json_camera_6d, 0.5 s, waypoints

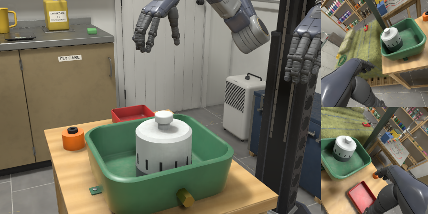R 5 -165 889, 0 93 37, -68 27 -68, 96, tips 15 -12 123, 21 106 124, 4 106 125, -13 107 122, -28 104 102. L 304 -78 723, 0 93 37, 68 -27 68, 96, tips 15 12 123, 21 -106 124, 4 -106 125, -13 -107 122, -28 -104 102. Base. Camera 415, 0 -93 -36
{"right": {"position": [0.005, -0.165, 0.889], "rotation": [0.729, 0.250, -0.637, -0.685, 0.269, -0.678], "gripper": 0.096, "thumb": [0.015, -0.012, 0.123], "index": [0.021, 0.106, 0.124], "middle": [0.004, 0.106, 0.125], "ring": [-0.013, 0.107, 0.122], "little": [-0.028, 0.104, 0.102]}, "left": {"position": [0.304, -0.078, 0.723], "rotation": [-0.729, -0.250, 0.637, 0.684, -0.269, 0.678], "gripper": 0.096, "thumb": [0.015, 0.012, 0.123], "index": [0.021, -0.106, 0.124], "middle": [0.004, -0.106, 0.125], "ring": [-0.013, -0.107, 0.122], "little": [-0.028, -0.104, 0.102]}, "base": [0.000, 0.000, 0.000]}

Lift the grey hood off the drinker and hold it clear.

{"right": {"position": [0.006, -0.166, 0.890], "rotation": [0.729, 0.250, -0.637, -0.684, 0.267, -0.678], "gripper": 0.096, "thumb": [0.015, -0.012, 0.123], "index": [0.021, 0.106, 0.124], "middle": [0.004, 0.106, 0.125], "ring": [-0.013, 0.107, 0.122], "little": [-0.028, 0.104, 0.102]}, "left": {"position": [0.305, -0.079, 0.724], "rotation": [-0.729, -0.250, 0.637, 0.684, -0.268, 0.678], "gripper": 0.096, "thumb": [0.015, 0.012, 0.123], "index": [0.021, -0.106, 0.124], "middle": [0.004, -0.106, 0.125], "ring": [-0.013, -0.107, 0.122], "little": [-0.028, -0.104, 0.102]}, "base": [0.072, 0.041, 0.001]}
